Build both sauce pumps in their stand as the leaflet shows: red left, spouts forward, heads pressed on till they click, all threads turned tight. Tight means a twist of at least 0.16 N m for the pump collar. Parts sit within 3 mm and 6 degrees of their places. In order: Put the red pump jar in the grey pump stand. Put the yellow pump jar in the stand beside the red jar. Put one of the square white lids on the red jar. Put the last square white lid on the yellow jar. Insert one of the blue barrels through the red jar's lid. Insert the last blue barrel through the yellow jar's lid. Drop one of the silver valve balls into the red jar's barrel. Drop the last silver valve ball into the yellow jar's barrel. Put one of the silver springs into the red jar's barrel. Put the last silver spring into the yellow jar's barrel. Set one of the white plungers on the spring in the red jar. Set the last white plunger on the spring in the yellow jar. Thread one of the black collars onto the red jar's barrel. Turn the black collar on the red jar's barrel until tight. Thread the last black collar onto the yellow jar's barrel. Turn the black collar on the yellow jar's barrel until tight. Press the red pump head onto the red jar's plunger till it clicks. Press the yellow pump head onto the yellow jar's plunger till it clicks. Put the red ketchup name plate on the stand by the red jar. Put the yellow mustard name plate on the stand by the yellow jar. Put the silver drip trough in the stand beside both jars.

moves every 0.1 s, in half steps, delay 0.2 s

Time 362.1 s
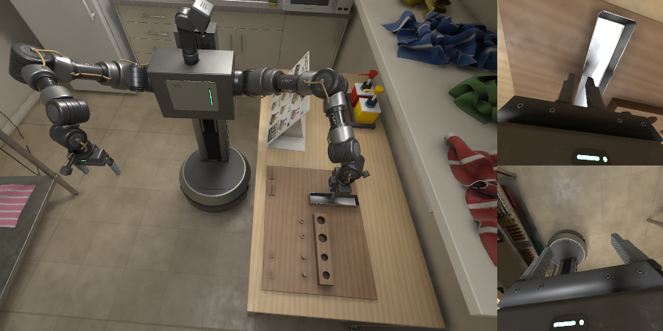C557 R364701373500600500400500503110e329620424 L593729365501600500495500400023e572635423

hold
hold
hold
hold
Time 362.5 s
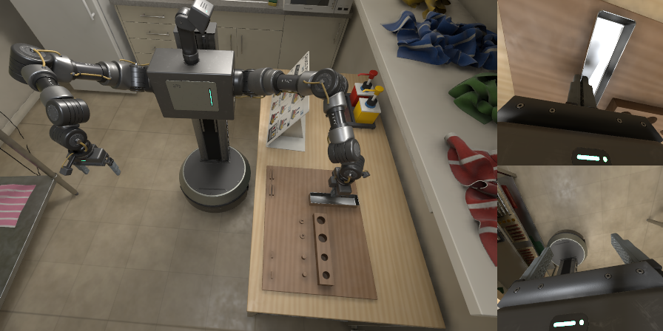C557 R364701373500600500400500503110e329620424 L593729365501600500495500400002e572636423

hold
L500496500
L500490502
L499470508
L500452518
L501452528500494500500
L501468538500486500500
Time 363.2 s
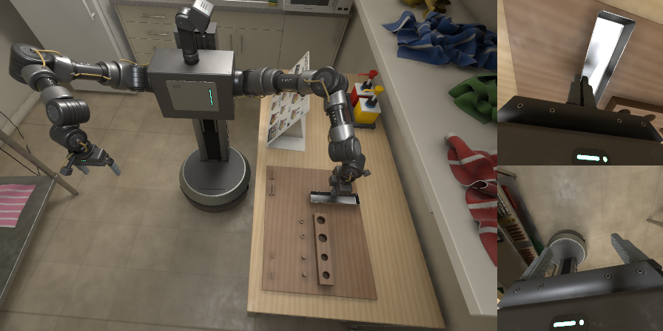C557 R364701373500600500400500503110e329620424 L593726365500600500495500400002e572634423

L502482564500476500500
L505488590500468500500
L508488612500462502500
L507486622500460502500
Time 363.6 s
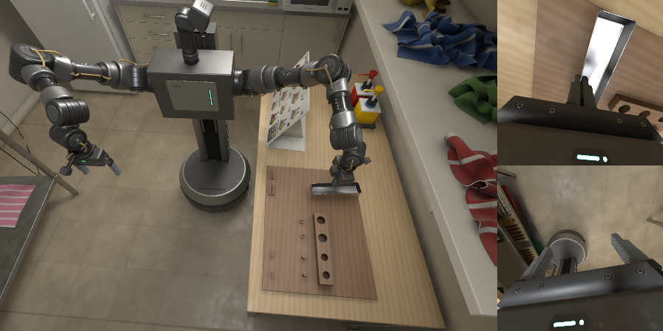C557 R363701372500600500400500503110e329620424 L593720375501600500506500400002e574629432

L507488624502460502500
L509490624502460500500
L513490621502460500500e525500618
L515488623502460500500e508488618
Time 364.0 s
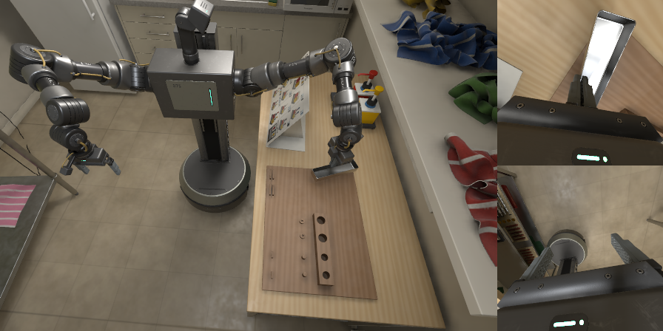C557 R364700373500600500400500503110e329620424 L595718398500600499532499405002e585629454

L519488625502460500500e498484613
L521488624502460500500e494492616
L525488624502458500500e486490615
L527488622500458500500
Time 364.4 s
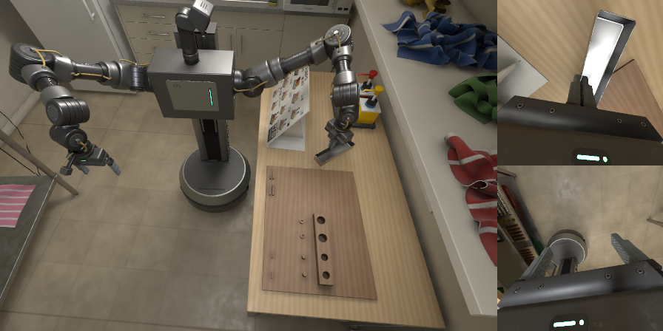C557 R363701373500600500400500503110e329620424 L598716421500600500555499417002e589629477

L529486621500458500500
L531486621500460500500
L533486619502460500500
L535488619502460500500
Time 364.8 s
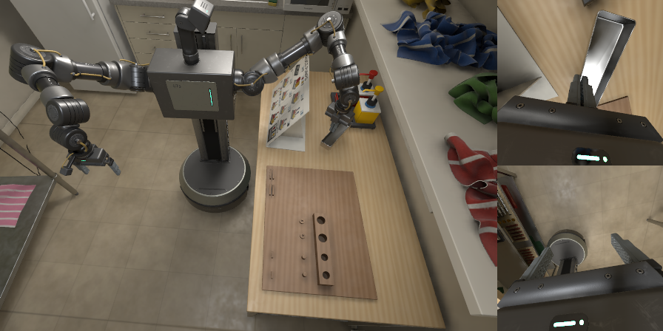C557 R364701373500600500400500503110e329620424 L604714447500600499578499438002e584627504

L536488616502460500500
L540488616500460500500
L542488614500460500500
L544488611500460500500
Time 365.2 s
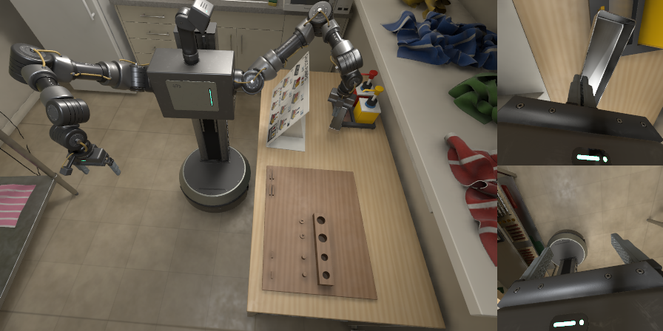C557 R364701373500600500400500503110e329620424 L610712467500600500591500458002e578626516

L543488604502464500500
L540490594502468498500
L529496569502476498500
L522504546502482498500
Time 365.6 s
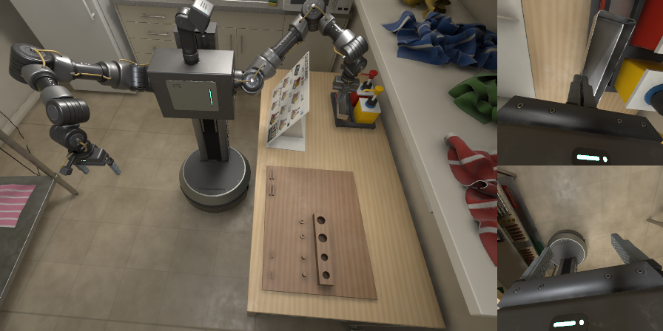C557 R364700373500600500400500503110e329620424 L618710488499600500598500482002e572626526

L525520521
L533536508
L540546499500500500500
L540546497
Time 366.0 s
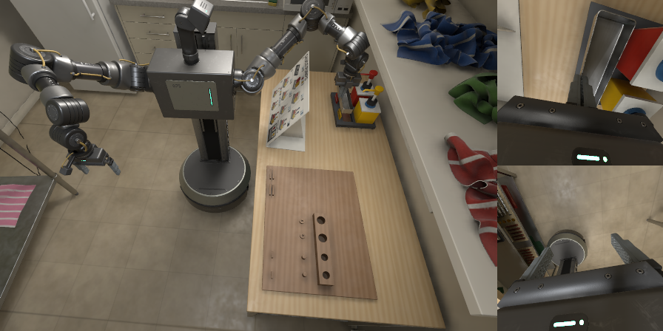C557 R363701373500600500400500503110e329620424 L623712496500600500600500493002e571627528

L528540497
L510532499
L500520500
L498510500
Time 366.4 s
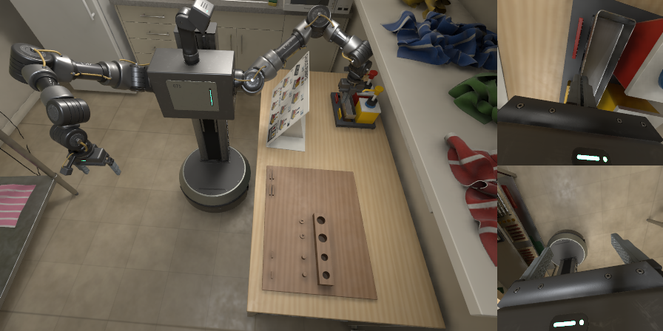C557 R364700373500600500400500503110e329620424 L630721496500600500600500493002e578634525

hold
L500502500
hold
hold
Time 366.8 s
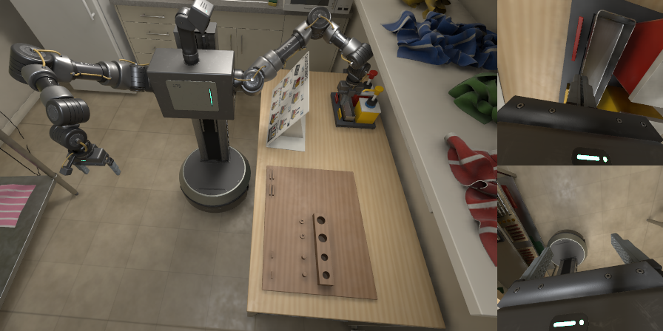C557 R364701373500600500400500503110e329620424 L630723496500600500600500493002e578635525

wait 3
L500502500
L500506500
L500510500
L500510500
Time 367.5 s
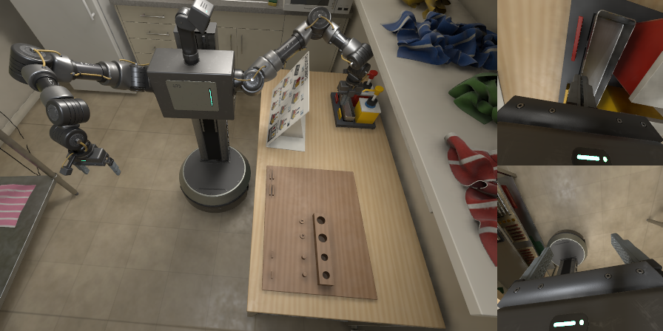C557 R364701373500600500400500503110e329620424 L630724496500600500600500493002e578635525

L500510500
L498510500
L498510500
L498512500
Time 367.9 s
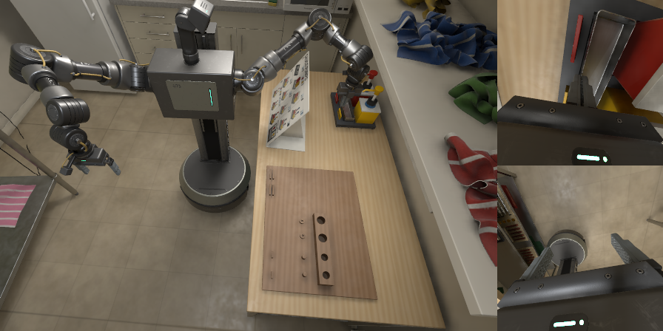C557 R364701373500600500400500503110e329620424 L630726496500600500600500493002e579636526

L500512500
L500512500
L500510500
L500508500
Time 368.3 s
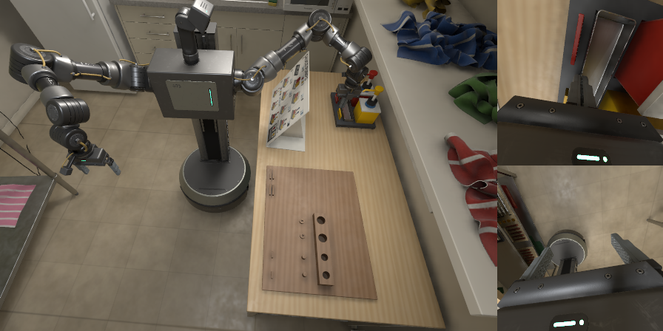C557 R364701373500600500400500503110e329620424 L630728496500600500600500493002e579638526

L500498500
hold
hold
hold
